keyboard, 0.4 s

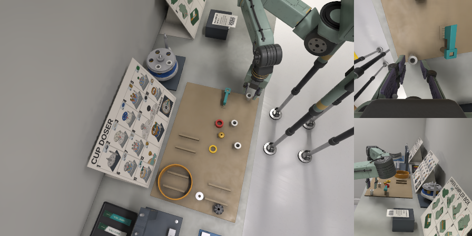R 255 886 480, 0 100 0, -89 -1 46, 37. Base. Camera 961, -6 92 38, 100 7 0

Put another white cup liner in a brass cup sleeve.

> f5
